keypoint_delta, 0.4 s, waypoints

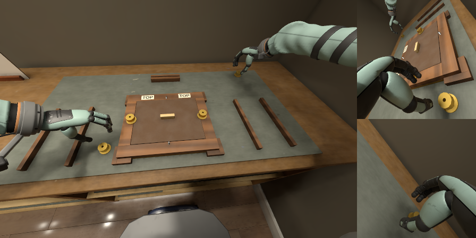R 288 297 513, -6 99 12, -31 -13 94, 42, tips 13 12 104, 20 67 105, 6 67 105. L -215 298 163, 11 99 8, -80 14 -58, 42, tips 12 -12 104, 20 -67 105, 5 -67 105. Base. Camera 377, 2 81 59, 100 -3 0

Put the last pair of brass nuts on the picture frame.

R529507549499500489525502504t500500500i500500500m500501499 L491507487490499491498503497t500500500i500500500m500499500 B500500500
